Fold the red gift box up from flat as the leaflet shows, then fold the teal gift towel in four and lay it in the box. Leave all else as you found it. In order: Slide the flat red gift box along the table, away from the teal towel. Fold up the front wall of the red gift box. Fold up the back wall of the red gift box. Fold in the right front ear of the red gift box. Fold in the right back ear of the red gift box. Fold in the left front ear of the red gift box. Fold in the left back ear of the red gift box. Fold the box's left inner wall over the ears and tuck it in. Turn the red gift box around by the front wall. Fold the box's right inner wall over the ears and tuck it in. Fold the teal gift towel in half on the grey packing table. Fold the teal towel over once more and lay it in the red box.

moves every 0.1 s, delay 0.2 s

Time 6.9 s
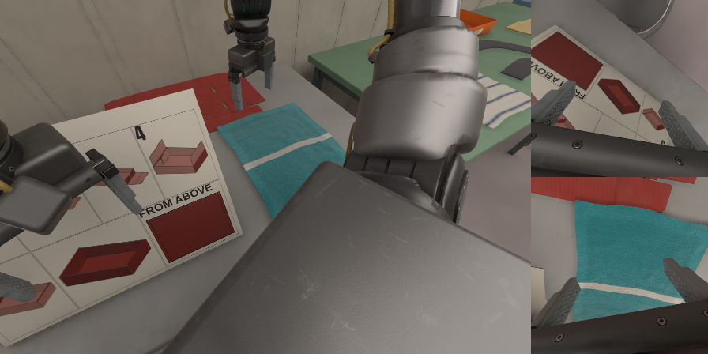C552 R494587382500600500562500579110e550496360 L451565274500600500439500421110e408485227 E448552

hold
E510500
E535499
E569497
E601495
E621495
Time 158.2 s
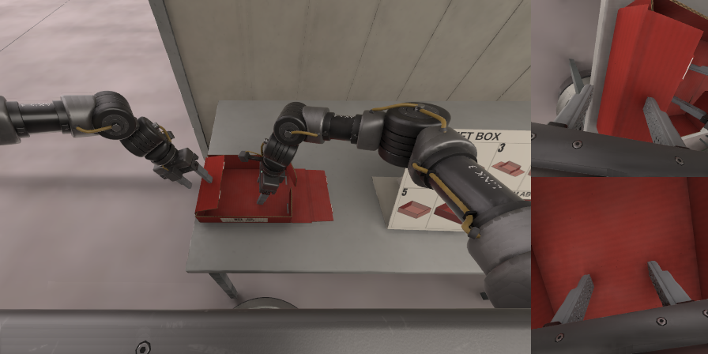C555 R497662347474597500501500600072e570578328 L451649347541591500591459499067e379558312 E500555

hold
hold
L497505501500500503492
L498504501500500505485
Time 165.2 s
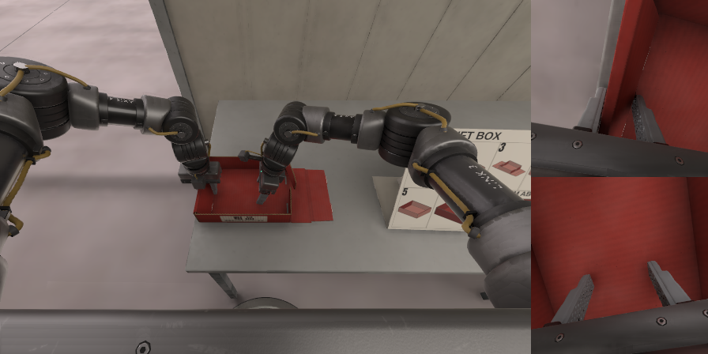C555 R497662347474596500501500600072e570578328 L455661346501600501600499499035e407558327 E500555

L496500501500500500490
L495500502500500501490
L494499502500500501490
L494499502500500502490
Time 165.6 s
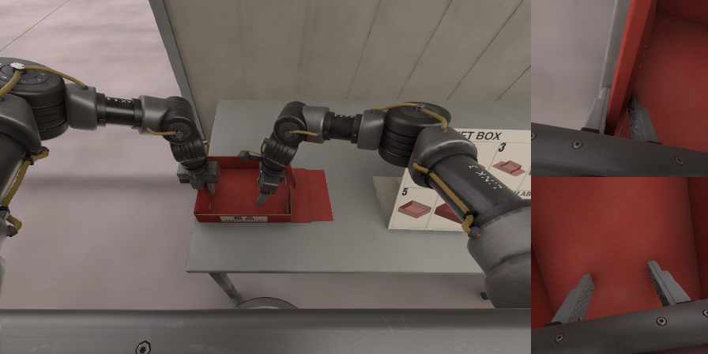C555 R497662347474596500501500600072e570578328 L453661346501600500600499499024e405558326 E500555

L494499502500500502490
L495500501500500502490
L496500502500500502491
L497500502500500502493
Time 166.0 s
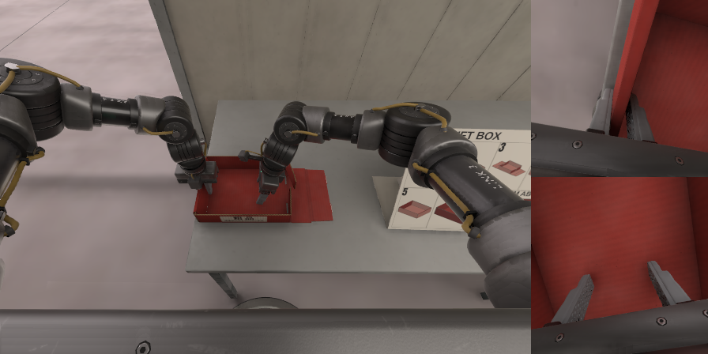C555 R497662347473596500501500600072e570578328 L452661346502600500600498500015e404558326 E500555

L498500502500500502494
L499500501500500501495
L499500501500500501495
L499500501500500501495
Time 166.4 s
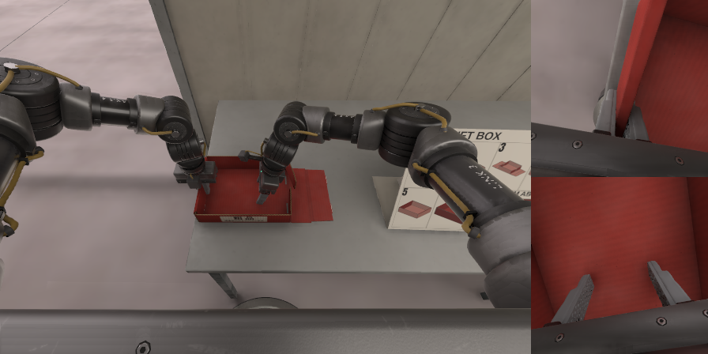C555 R497662347474596500501500600072e570578328 L452661346501600500600499500009e404558326 E500555

hold
L499501501
L499503501
L499505501
L499507501500500500510
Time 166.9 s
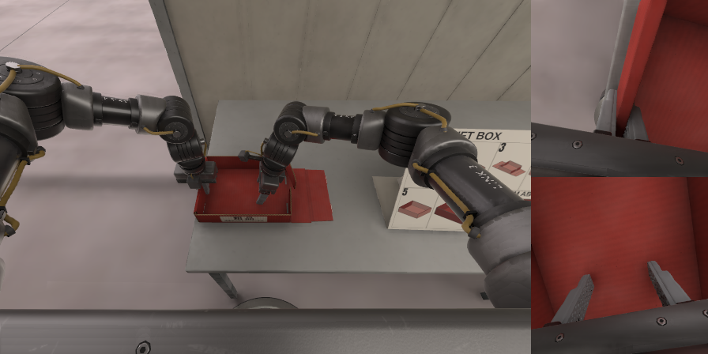C555 R497662347474596500501500600072e570578328 L451661346500600500600500500009e405558326 E500555

L499507501500500500504
hold
hold
hold
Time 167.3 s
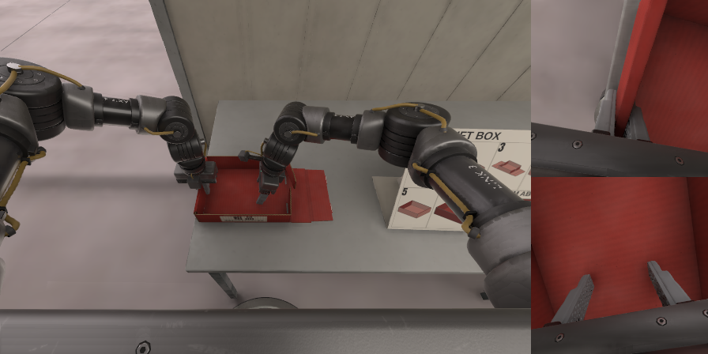C555 R497662347474596500501500600072e570578328 L451662346500600500600500500013e405559326 E500555

hold
L500499502500500500511
L500497502500500500517
L500488502e500489501
L500479501e499481501
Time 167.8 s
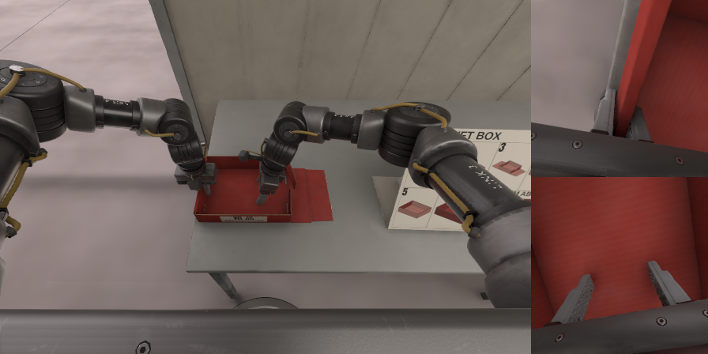C555 R497662347474596500501500600072e570578328 L451662346500600500600500500013e405559326 E500555

L500470501
L500466501
L500465501
L500468502
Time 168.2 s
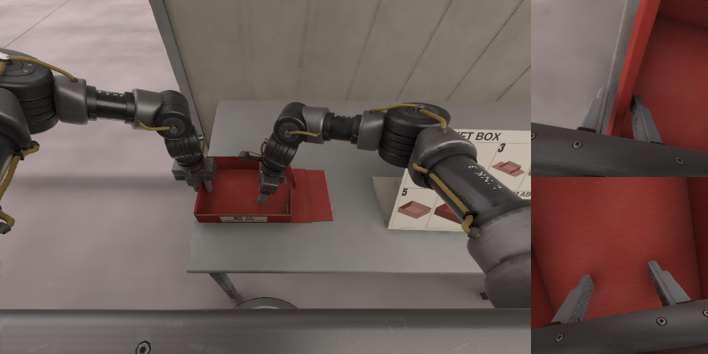C555 R497663347474596500501500600072e570579328 L451654346500600501600500500030e403551326 E500555

L500480502
hold
hold
hold
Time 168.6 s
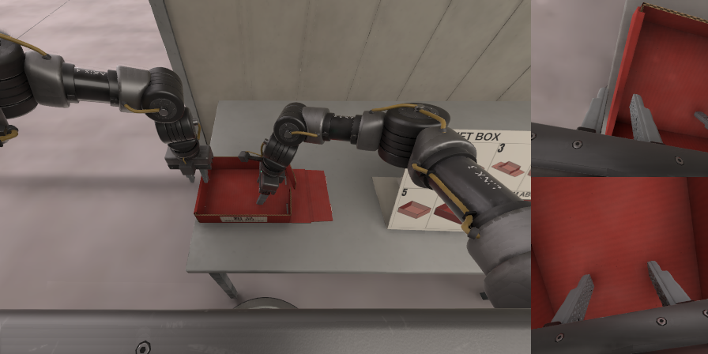C555 R497663347474596500501500600072e570579328 L451643346500600501600500500030e402545325 E500555

L500501501
L499501501
L493505501
L488509502
L489512502
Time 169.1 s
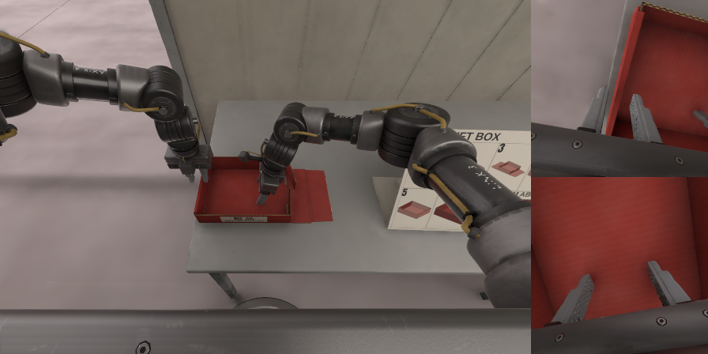C555 R497662347474596500501500600072e570579328 L451643346500600501600500500030e402546325 E500555

L494511501
L499510501
L500508501
L500508502
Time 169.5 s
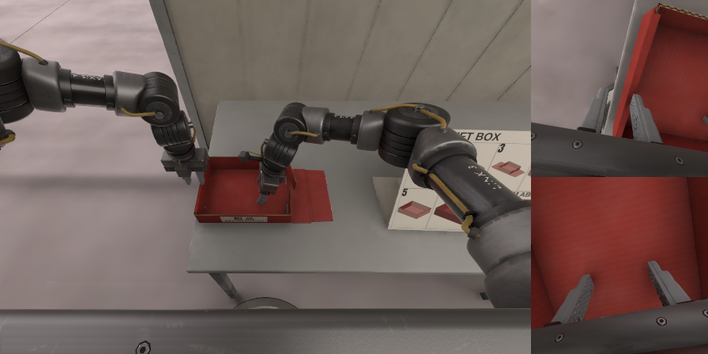C555 R497663347474596500501500600072e570579328 L448647346500600500600500500030e400548325 E500555

L500509502
hold
L499509502
hold
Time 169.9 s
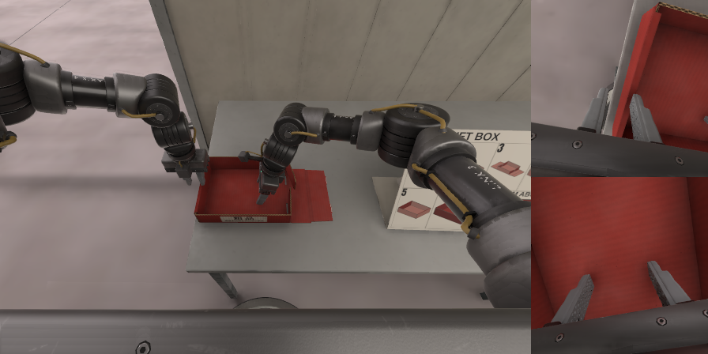C555 R497663347474596500501500600072e570579328 L448648347500600501600500499030e400549325 E500555

hold
L499499502
R501510499 L497489502499500500510
L487478502500500496500
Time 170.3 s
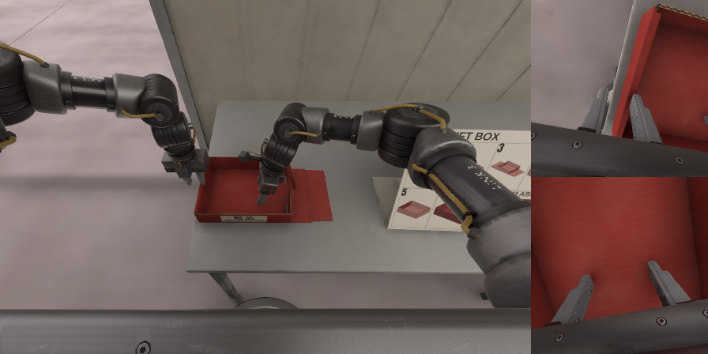C555 R497663347473596500501500600072e570579328 L448648347501600501600499500030e399549325 E500555

R501509499 L473472501500500491520
L456476501500500486500e438488463
L450483501500500484500e438495457
L463491501500500488500
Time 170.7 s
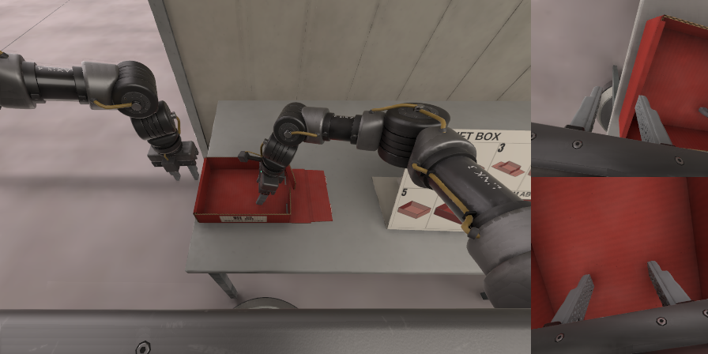C555 R496662347473596500501500600072e569579328 L439638347510599500599490499050e385543317 E500555

L484496501
hold
hold
hold
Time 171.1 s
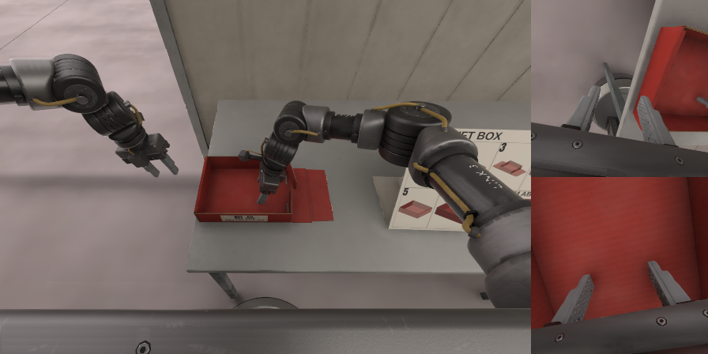C555 R497662347474597500501500600072e570578328 L430635346521598501598479499050e375543308 E500555

hold
hold
L500502502
hold
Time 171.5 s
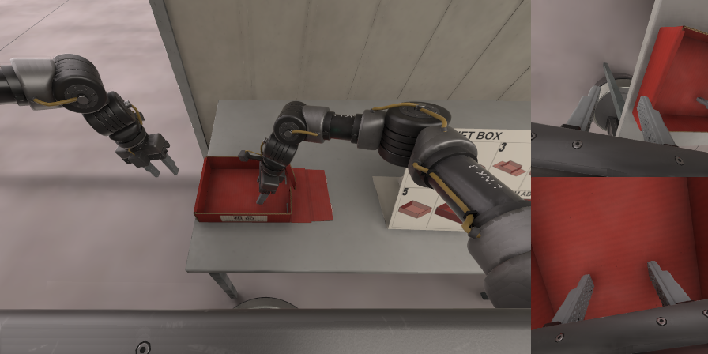C555 R497662347474597500501500600072e570578328 L430635346521598501598479499050e374543308 E500555

hold
hold
R500509500500493499500 L492502501499500498503
R498509500500486499500 L484504501499500496505
R496509500500480499500 L478506501500500494500
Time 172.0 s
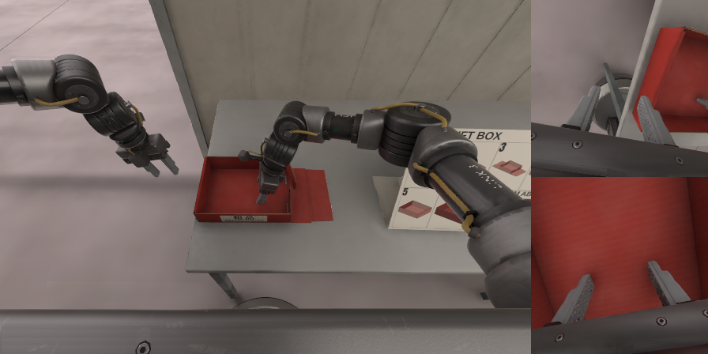C555 R497662347474597500501500600072e570578328 L430635347521598500598479499050e374543308 E500555

R495509500501479499500 L478506502500500494503
R494509500501478499500e482493501 L479506502500500494500
R495509500501478499500 L479505502500500494500
R495509500501479499500 L479505501500500494500
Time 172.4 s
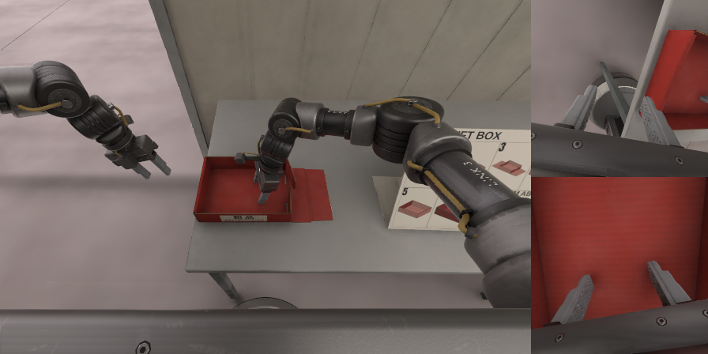C555 R495662347476597493474500597072e564575329 L421637347529596500596471499058e367546302 E500555

R496509500501479498500 L479506501500500494505
R495509500502478498500 L479506502500500494500
R495509500502478498500 L479506502499500495503
R495509500502478498500 L479505502500500495500
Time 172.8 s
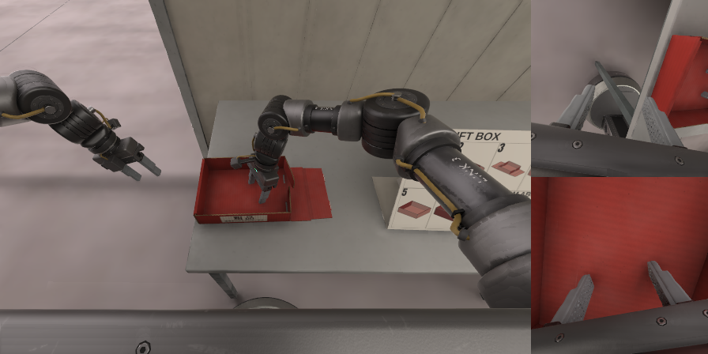C555 R493662347481598489450500587072e557572329 L413640347536593500593464499063e362548297 E500555

R494509500502478498500 L480505502500500495500
R494509499502478498500 L486504501500500496500
R494509499503478498500
R494510499503478498500
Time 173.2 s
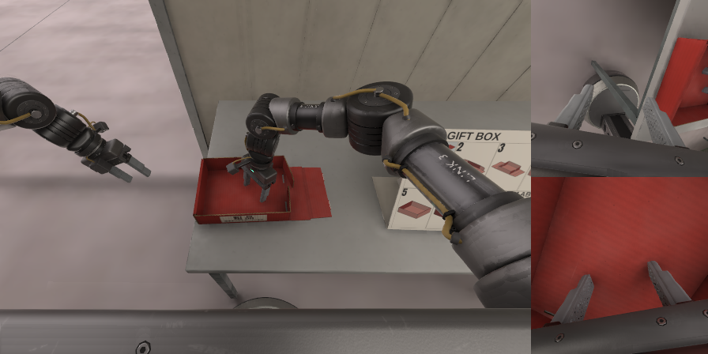C555 R492662347488598487430500571072e549569328 L406641347542591500591458499066e359550293 E500555

R494510499503478498500
R494510499503479498500
R493510499503478499500 L500501502
R494510499504478499500
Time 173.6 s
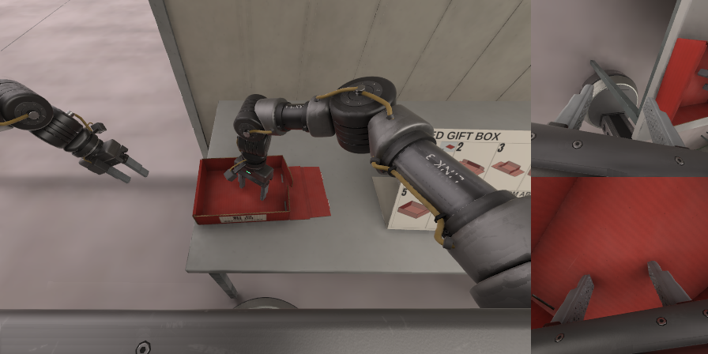C555 R490663347494599490414500551072e541567327 L406641347542591500591458499066e359550293 E500555

R494510499504478499500
R494510498504478499500
R494510498504478499500
R494510498504477500500
